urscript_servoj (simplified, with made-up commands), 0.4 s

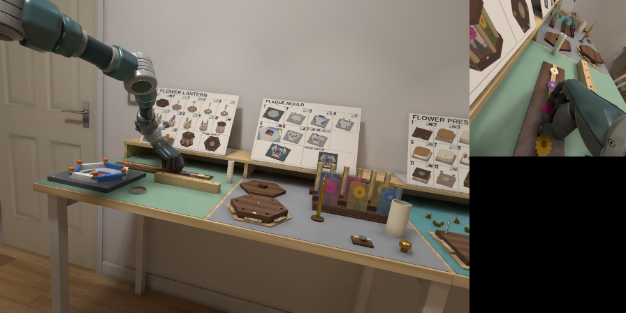R joints 77 19 -122 51 -112 76 -30, 658 -253 9, 22 -3 -98, -16 -99 -1, 13, tips 17 27 106, 18 66 107, 6 44 70, -10 40 62, -21 39 56. Torso joints 809. Base. Camera -366 -767 334, 95 24 -20, 26 -96 10
servoj([1.3524, 0.3295, -2.1221, 0.8839, -1.9472, 1.3228, -0.5247])
rq_move(221)
set_thumb([0.017, 0.027, 0.106])
set_index([0.018, 0.066, 0.107])
set_middle([0.006, 0.044, 0.070])
set_ring([-0.010, 0.040, 0.062])
set_little([-0.021, 0.039, 0.056])
set_torso([0.809])
set_base([0.000, 0.000, 0.0000])

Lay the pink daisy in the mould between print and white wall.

servoj([1.3922, 0.3557, -2.1205, 0.9486, -1.9444, 1.3530, -0.5139])
rq_move(229)
set_thumb([0.017, 0.029, 0.105])
set_index([0.018, 0.064, 0.107])
set_middle([0.006, 0.043, 0.068])
set_ring([-0.010, 0.041, 0.060])
set_little([-0.021, 0.040, 0.054])
set_base([0.000, 0.000, 0.0001])
